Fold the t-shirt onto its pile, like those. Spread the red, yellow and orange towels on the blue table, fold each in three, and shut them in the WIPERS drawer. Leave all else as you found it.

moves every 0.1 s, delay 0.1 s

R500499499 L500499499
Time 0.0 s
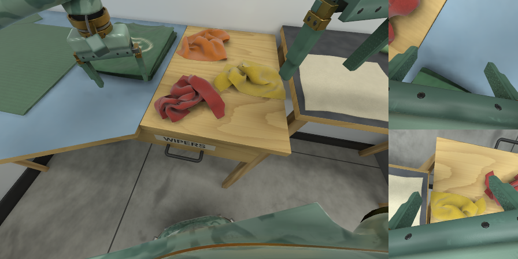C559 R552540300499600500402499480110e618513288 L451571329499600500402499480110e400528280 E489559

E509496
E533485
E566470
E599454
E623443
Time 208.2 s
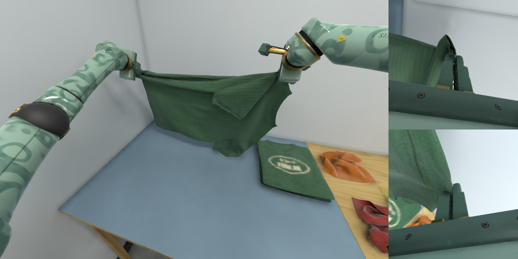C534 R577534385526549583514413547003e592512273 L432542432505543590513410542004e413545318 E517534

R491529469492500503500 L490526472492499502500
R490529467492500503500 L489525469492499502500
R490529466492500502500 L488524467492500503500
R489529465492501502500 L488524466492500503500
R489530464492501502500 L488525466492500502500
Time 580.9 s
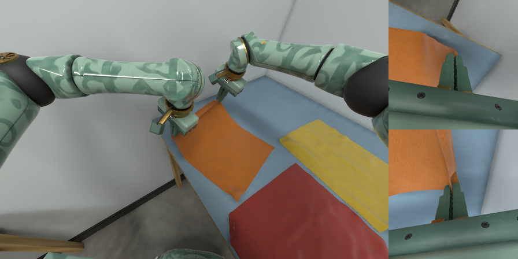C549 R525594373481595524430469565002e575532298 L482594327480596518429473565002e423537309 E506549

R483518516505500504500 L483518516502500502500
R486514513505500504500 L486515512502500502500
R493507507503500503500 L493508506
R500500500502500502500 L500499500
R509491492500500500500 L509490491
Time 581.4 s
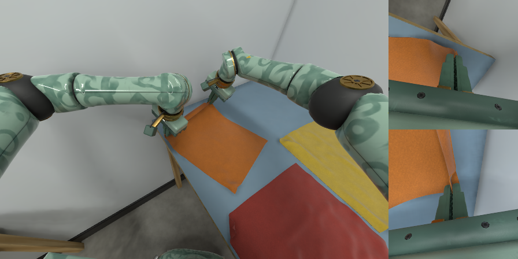C549 R518602379475592530432461563002e566541300 L475602333477595520430470565002e418545308 E506549

R516484485498500498500 L516483484499500499500
R521483480497500497500 L521483480
R523487478497500497500 L522487478498500499500
R523493478497500497500 L522494478
R522499478497500497500 L522499479
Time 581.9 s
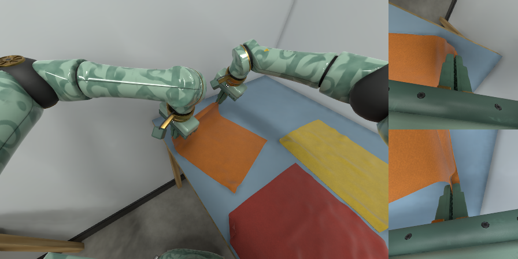C549 R527595371479594528431465563002e579535298 L485595324479596519430472565002e424538310 E506549

R522502479497500497500 L522502479e521500504
R523503479497500498500 L522503479
R522505479497500498500 L521505480
R520506480498500498500 L520506481500500499500
R519511481 L519511481
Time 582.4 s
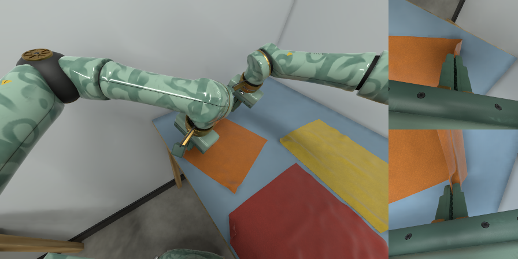C549 R538597360483596524429471565002e593531293 L496597314479596519430472565002e436536311 E506549

R518516483 L517516482
R516520484499500500500 L516519485
R514520486 L515520486
R512520488499500499500 L512520488499500499500e512520498
R510519490498500498500 L509519491498500498500
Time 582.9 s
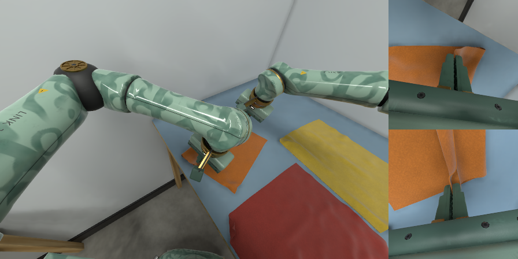C549 R547606352483596523429472565002e603534288 L505606305479596519429472565002e447541311 E506549

R506515493498500498500 L506515493498500498500
R504512496 L503511495
R502505498499500499500 L502506498500500499500
R501501499
hold
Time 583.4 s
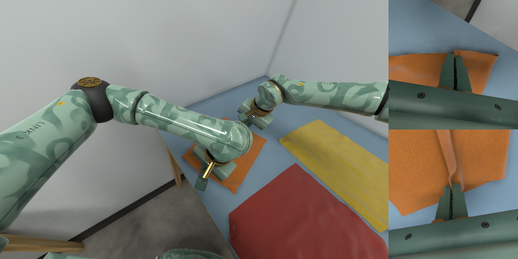C549 R550613350486597520429476566002e604538287 L508613303482597516429475566002e449548311 E506549

hold
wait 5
R500499500500500500528 L499499499500500500528
R500498500 L499498500
R499496500 L499497501499500499500
R499494501499500500500 L499495501
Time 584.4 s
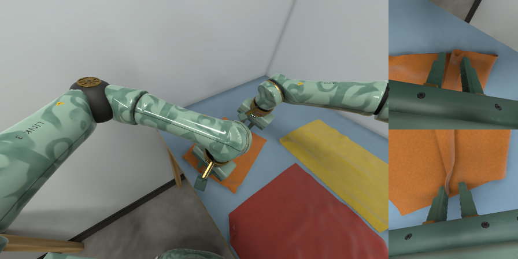C549 R550613350486597520429476566030e604537287 L507613303482597516429476566030e449548311 E506549

R498492501497500499500 L498493500499501499500
R498490501497500499500 L499491500498502498500
R499490501497499499500 L499490501498501498500
R499490500497499499500 L499490501498501498500
R499490500497500500500 L499490500498501498500
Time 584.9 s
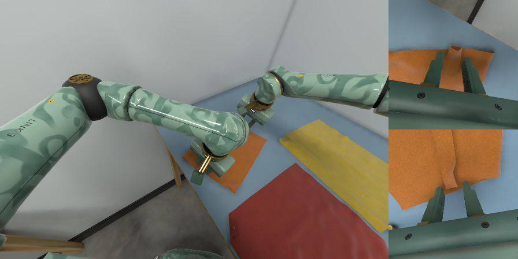C549 R550609351487598516428480566030e602535288 L507609304485598514429480567030e446547311 E506549

R499492500498500500500 L499492499
R500495499 L500494500499501499500
R500497499499500500500 L500497500
hold
hold
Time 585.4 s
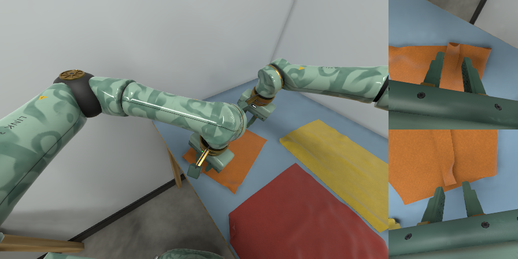C549 R549605351487598512428482567030e601533289 L507605304488599512430483569030e443545311 E506549

hold
R501499499500501500522 L501498498500503501522
R502498498499502501500 L502497497500506501500
R503496496498503503500 L502496496501510502500
R504496495498504504500 L503496495501513503500e506501500
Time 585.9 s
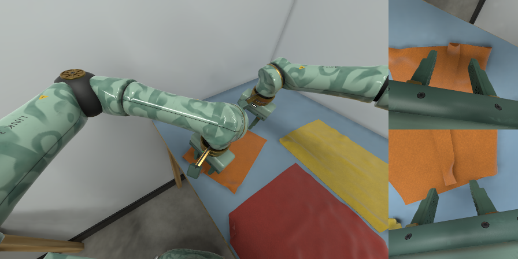C549 R550605350486598512429482568052e601533289 L507605304487598512433482572052e444545311 E506549

R505496495497504504500 L504495494501516503500e507502500
R505496495497504504500 L504495494501517503500e507500500
R505495495497505504500 L504495494502518503500e508499499
R505496495497506505500 L505495494502518503500e508500499
R506497495497505505500 L505496493501518503500e509501499
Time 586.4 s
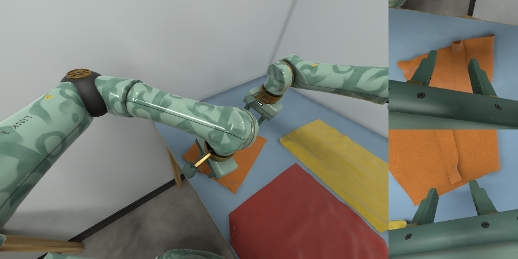C549 R552603348480598508436481574052e605533286 L509602301486597518458478588052e448544311 E506549

R506498495497505505500 L505497494501518504500e508502499
R505497495497505505500 L505497495501518504500
R505497495497505504500 L505497494501518503500
R506498495497505504500 L505498494501518503500
R506498496497505505500 L505498494501518503500
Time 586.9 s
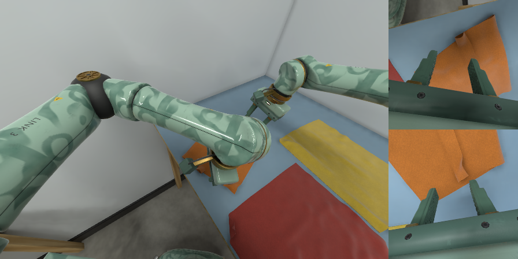C549 R555601346472596505445480581052e609535283 L512601298487596524492474596052e452545311 E506549

R507498495497505505500 L506498494501517503500
R507498495497505505500 L506498494502517503500e507507498
R506499495497505505500 L505499494501518504500
R506500496497505504500 L505500494501518504500
R506500496497505504500 L506500494501518504500
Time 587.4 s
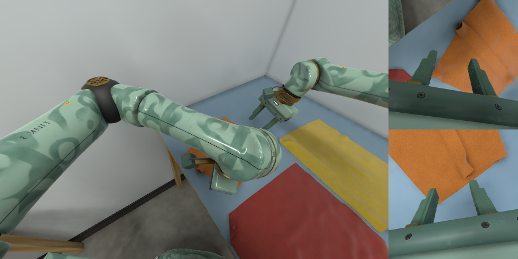C549 R559601343463593503455480587052e614537280 L515600295490595530526473593052e456548310 E506549

R507500496496505504500 L506500494500517505500
R507500496495505504500 L506500495499517505500e507509497
R507500496496506504500 L506501495499518505500e506511497
R507501496496506504500 L506502495500518505500e507510497
R507501496496505504500 L507502495500517505500e507509497
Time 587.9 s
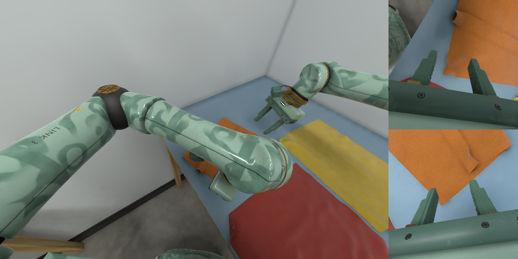C549 R563601341457590500466484593052e617539277 L518601292492594532557478579052e459552308 E506549

R508502496496505504500 L507503495500517505500
R508502496495505504500 L507503496500517505500
R507503497495505504500 L507503495499517505500e507502497
R507503497496505504500 L508503495499518505500e507502497
R508503497496506504500 L508504496500518505500
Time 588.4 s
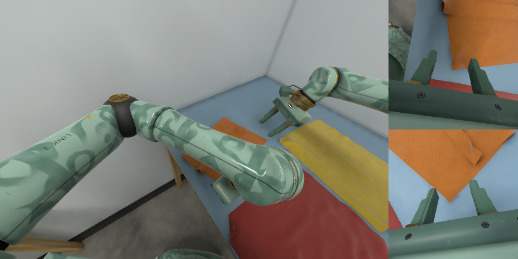C549 R567602340450586497476490596052e619541275 L522602290494594533582486556052e463555307 E506549

R509503497496506504500 L508505496500517505500e506507497
R508504497496505504500 L508505495500517505500e506503497
R508504497496505504500 L508505496500517504500e506506496
R508504497496505504500 L507505496499516504500
R507504497496504504500 L507505497499514504500
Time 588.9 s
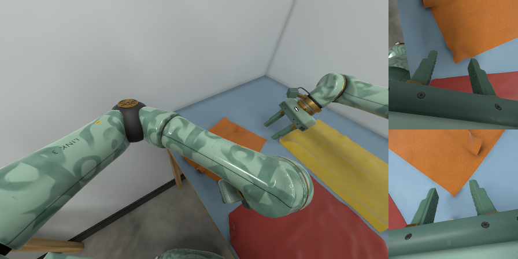C549 R571605339443582496486496599052e620544272 L527605288496594534596495526052e467558305 E506549

R506503498497503503500 L505504497500511503500
R504502498498503502500 L503503498500508502500
L502501499500504501500
L501500499
hold
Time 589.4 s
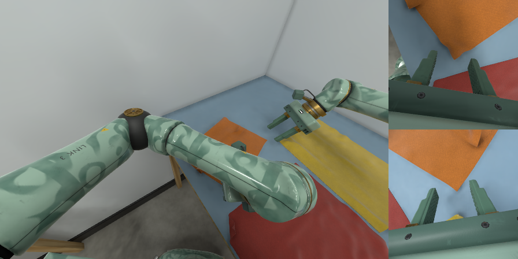C549 R574606338439579495492500600052e621546271 L529607287497594534600500508052e469562303 E506549

hold
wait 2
R498502500 L500501501501500500500
R497504500500499500500 L500503503502500500500
R495507499 L501506504503500500500
R494510498500499500500 L501509505504500500500
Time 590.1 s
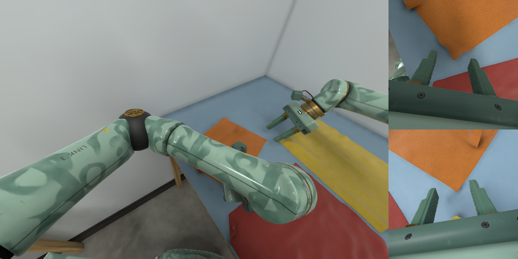C549 R574607338439579495492500600052e621546272 L529608288497594535600500508052e469563303 E506549

R493512498 L501510505505501500500e501502499
R492512499500499500500 L501511506505501500500e501500500
R492511499 L500511505504500500500e501504498
R494510499 L499511503503500500500
R496508499 L500508502503500500500
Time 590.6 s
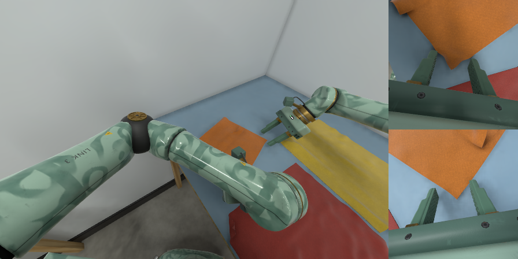C549 R570613337439579494490500600052e619549273 L530614291497590543600500508052e469565302 E506549

R497506499 L500506502
L500503501501500500500
hold
R499501500
hold
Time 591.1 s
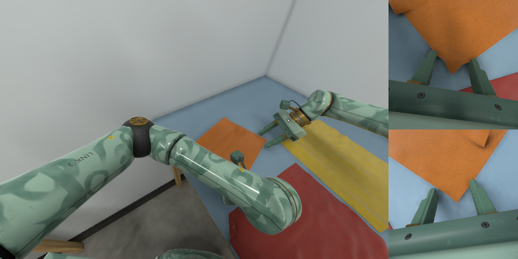C549 R569616337439579494490500600052e619550274 L530617292497589545600500508052e469567301 E506549

hold
hold
L499500500
hold
hold
L500500499
hold
L500500500
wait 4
L500500500
L500501500
hold
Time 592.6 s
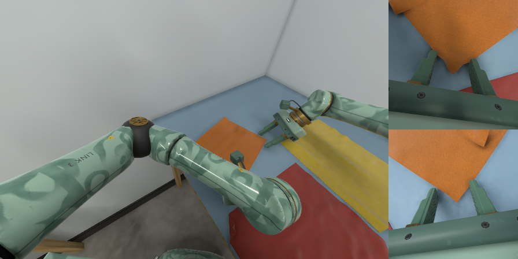C549 R569616337439579494490500600052e619550274 L530617292497589545600500508052e469567301 E506549

hold
hold
hold
hold
hold
L499501500
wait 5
R499501500500500500460 L500501500500500500490
R499501500500500500460 L500501500500500500490
R499501499500500499462 L499501500500500500490
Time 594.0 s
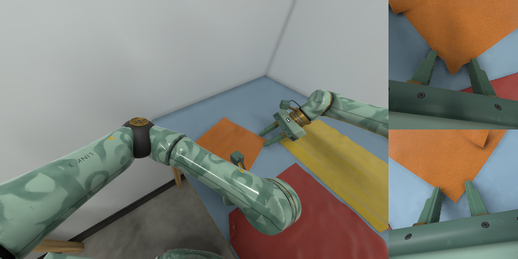C549 R569616338439579495491499600022e619550273 L530617292496589545600500507043e469567301 E506549

L500501500500500500490
R500501498 L500501500500500500490
L500501500500500499490
L500501500500500499490
L500501500500500500490
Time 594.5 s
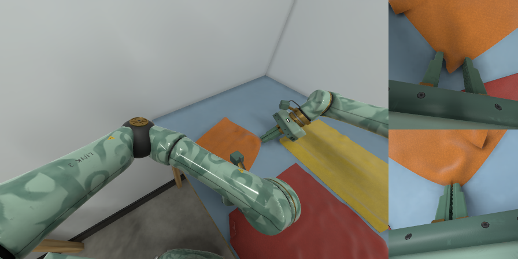C549 R568616338439579495491499600002e619550273 L530617292497589545600500507033e469567301 E506549

L501501500500500500490
L501501500500500500490
L501501500500500499490
L501501500500500499493
L501501500500500500493
